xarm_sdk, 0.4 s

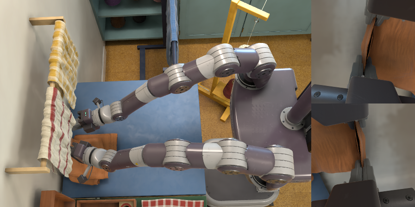R 795 -29 989, 96 17 -23, 25 -10 96, 5. L 809 61 999, 92 -31 -26, -23 11 -97, 7. Base. Camera 399 440 2246, 3 -40 -91, -100 3 -5
right.set_servo_cartesian([795.3, -29.2, 988.7, 103.3, -7.9, 98.4])
right.set_gripper_position(50)
left.set_servo_cartesian([808.6, 60.8, 999.0, -104.8, 1.4, -109.1])
left.set_gripper_position(62)
base.move(0.0, 0.0, 0.0)

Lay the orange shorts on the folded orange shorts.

right.set_servo_cartesian([777.3, -30.1, 957.4, 104.1, -6.8, 99.5])
right.set_gripper_position(29)
left.set_servo_cartesian([787.7, 63.5, 966.7, -104.9, -0.5, -107.3])
left.set_gripper_position(38)
base.move(-0.1, 0.0, 0.0)
